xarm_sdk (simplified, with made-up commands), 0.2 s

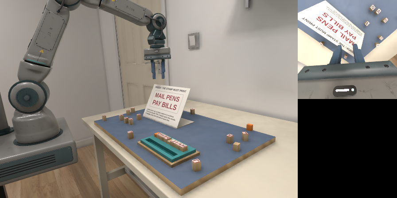R 556 -76 205, -5 -6 -100, -76 65 0, 29. Base. Camera 109 -811 299, 46 86 -22, 87 -48 -7
arm.set_servo_cartesian([555.7, -75.7, 205.0, 180.0, -4.3, -130.7])
arm.set_gripper_position(222)
base.move(0.0, 0.0, 0.0)

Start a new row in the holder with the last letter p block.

arm.set_servo_cartesian([576.8, -24.0, 202.9, 180.0, -4.8, -140.7])
base.move(0.2, 0.0, 0.0)
